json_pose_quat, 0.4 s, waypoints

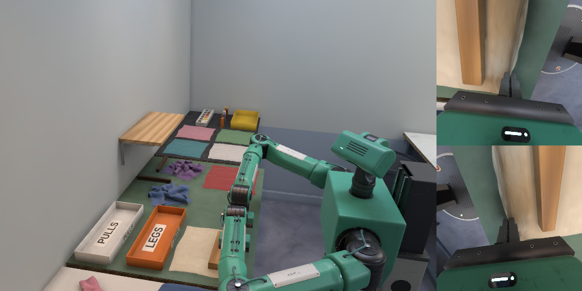R 466 -65 829, -4 1 -100, 100 0 -4, 2. L 467 81 829, -3 -1 -100, -100 0 3, 2. Base. Camera 384 1131 1754, 14 -91 -39, -98 -17 5
{"right": {"position": [0.466, -0.065, 0.829], "rotation": [0.016, -0.706, -0.708, 0.009], "gripper": 0.002}, "left": {"position": [0.467, 0.081, 0.829], "rotation": [0.014, 0.707, -0.707, -0.008], "gripper": 0.002}, "base": [0.000, 0.000, 0.000]}

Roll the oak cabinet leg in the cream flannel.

{"right": {"position": [0.477, -0.065, 0.849], "rotation": [0.036, -0.706, -0.707, 0.030], "gripper": 0.003}, "left": {"position": [0.479, 0.081, 0.849], "rotation": [0.033, 0.707, -0.706, -0.030], "gripper": 0.003}}
